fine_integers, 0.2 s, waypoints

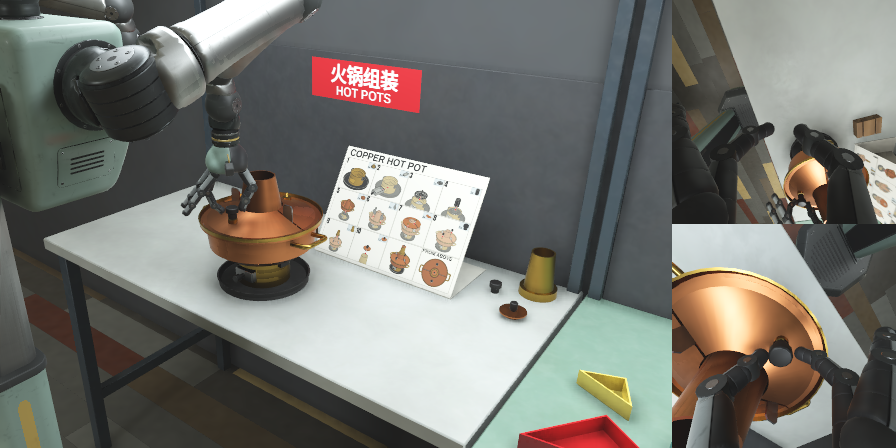R 440 -20 224, 0 0 -100, -82 58 0, 29, tips 0 -27 144, 23 98 133, 0 20 146, -23 97 134. L 461 329 324, 1 0 -100, 96 -29 1, 21, tips 0 20 145, 23 -102 129, 0 -19 146, -23 -103 129. Base. Camera -436 -990 748, 73 56 -40, 61 -79 1
43957,-1986,22417,-14442,27852,38,2925,0,-2721,14441,2303,9795,13328,0,1974,14575,-2303,9750,13371,46107,32939,32376,25172,18653,65,2141,0,2039,14534,2303,-10249,12903,0,-1872,14642,-2303,-10257,12926,0,0,0

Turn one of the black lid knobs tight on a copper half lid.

43978,-1914,22345,-12469,28802,25,819,0,-1321,14041,2303,9495,13528,0,174,13875,-2303,9650,13471,46111,32915,32385,25177,18656,52,2169,0,2031,14541,2303,-10230,12920,0,-1904,14575,-2303,-10254,12939,15,5,0
